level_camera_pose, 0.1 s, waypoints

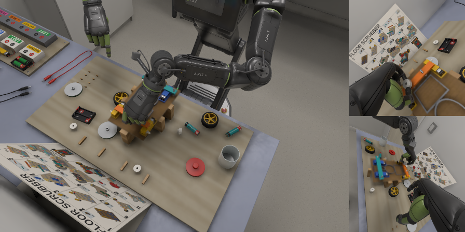R -227 593 671, 0 100 0, 24 0 -97, 50, tips 15 3 125, 15 91 125, 6 44 74, -10 40 66, -22 39 59. L -106 685 420, 1 100 2, 72 -2 70, 11, tips 18 -28 107, 18 -63 108, 6 -45 63, -11 -43 56, -22 -42 51. Base. Camera 1639, 2 85 53, 100 -2 0
R443648418500600500524500403050t500500500i500500500m500500500r500500500l500500500 L474671355501600502572498570011t500500500i500500500m500500500r500500500l500500500 B500500500

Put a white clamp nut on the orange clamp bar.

L474668355500600501572499570021t500509501i499492499m500500503r500500501l501501500
